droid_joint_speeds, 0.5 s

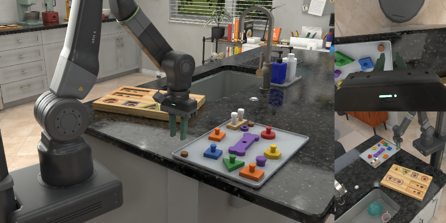R joints 3 26 113 1 41 -17, 398 -82 68, 0 1 -100, -23 97 1, 30. Torso joints 524. Base. Camera -248 -881 531, 56 75 -35, 80 -60 -1

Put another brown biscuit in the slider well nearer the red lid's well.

[0.16, 0.13, 0.00, 0.00, -0.14, -0.16, 0.73, 0.000, 0.000, 0.000, 0.000]
